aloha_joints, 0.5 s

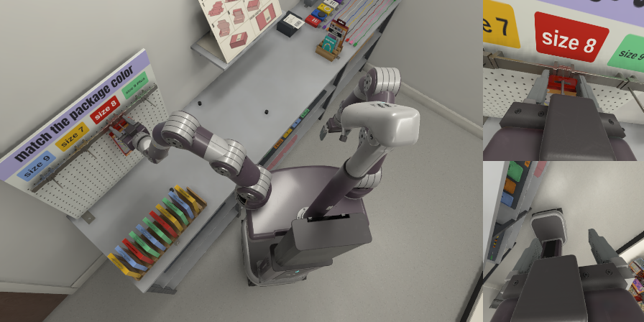R joints 8 21 28 120 0 11 -8, 345 -227 215, 0 0 -100, 0 -100 0, 94. L joints 64 34 13 110 -23 -59 9, 376 672 403, 70 69 -19, 70 -72 0, 55. Torso joints 814. Base. Camera -292 293 1435, 41 -7 -91, -11 -99 2
[1.125, 0.597, 0.233, 1.923, -0.409, -1.023, 0.159, 0.59, 0.138, 0.368, 0.485, 2.090, -0.001, 0.199, -0.138, 1.00, 0.814, 0.000, 0.000, 0.000]

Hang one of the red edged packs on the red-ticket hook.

[1.118, 0.617, 0.228, 1.897, -0.401, -1.011, 0.160, 0.56, 0.138, 0.368, 0.485, 2.090, -0.003, 0.200, -0.135, 1.00, 0.814, 0.000, 0.000, 0.000]
